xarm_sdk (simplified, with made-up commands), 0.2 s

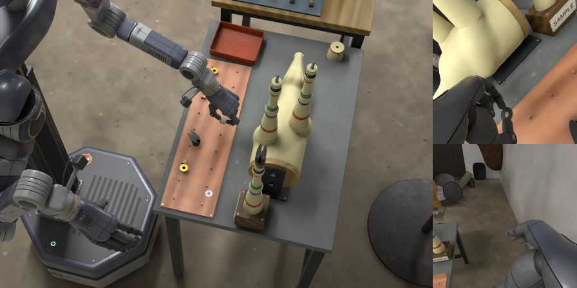R 351 -337 442, 25 43 -87, 87 -50 0, 96, tips 15 -12 123, 21 106 124, 4 106 125, -13 107 122, -28 104 102. L 474 196 63, 0 0 -100, -97 23 0, 9, tips 18 -30 107, 18 -63 108, 6 -45 65, -10 -42 58, -21 -41 53. Base. Camera 685 -826 1847, -11 46 -88, 97 25 1
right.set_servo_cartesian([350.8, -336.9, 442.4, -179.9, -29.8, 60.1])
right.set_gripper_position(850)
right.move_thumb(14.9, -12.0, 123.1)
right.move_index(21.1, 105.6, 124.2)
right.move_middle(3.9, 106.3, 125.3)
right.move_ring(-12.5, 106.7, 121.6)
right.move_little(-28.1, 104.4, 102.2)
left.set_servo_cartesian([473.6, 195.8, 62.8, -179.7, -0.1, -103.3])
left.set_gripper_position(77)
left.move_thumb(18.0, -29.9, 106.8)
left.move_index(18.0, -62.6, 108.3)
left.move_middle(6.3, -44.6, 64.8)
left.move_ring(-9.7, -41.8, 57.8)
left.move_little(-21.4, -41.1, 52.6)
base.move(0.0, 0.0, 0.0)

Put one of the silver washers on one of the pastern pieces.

right.set_servo_cartesian([351.1, -336.7, 442.4, -179.9, -29.8, 60.1])
left.set_servo_cartesian([490.7, 194.1, 113.3, -180.1, 0.2, -101.8])
left.set_gripper_position(0)
left.move_thumb(17.5, -33.4, 105.5)
left.move_index(18.8, -57.6, 106.4)
left.move_middle(6.3, -44.7, 64.8)
left.move_ring(-9.7, -42.1, 57.4)
left.move_little(-20.7, -40.2, 53.3)
